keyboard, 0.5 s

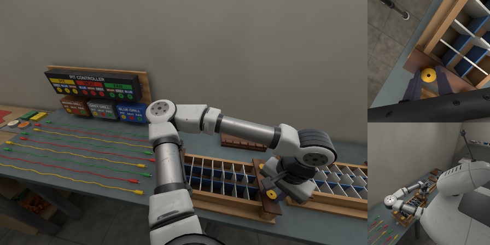R 278 456 202, 0 100 0, -60 0 80, 27. Base. Camera 1408, 0 63 78, 100 0 0

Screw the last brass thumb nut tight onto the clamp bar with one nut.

> w1 e57 x27
